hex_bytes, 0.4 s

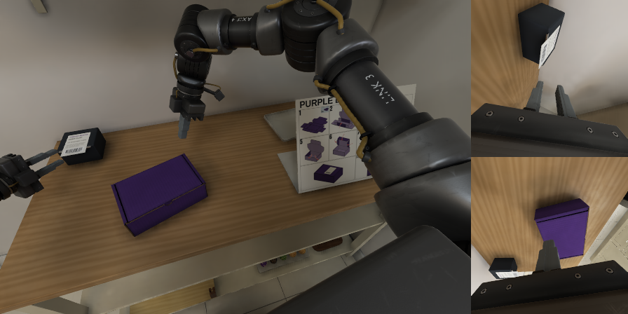R -157 399 482, -28 94 -19, 56 0 -83, 0. L -547 458 439, 32 22 92, -9 -96 26, 26. Base. Head -24 46. Camera 585, 0 72 69, 100 0 0

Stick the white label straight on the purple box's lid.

7F8805805800800800FED8507908858027F2803C3F800800800800800
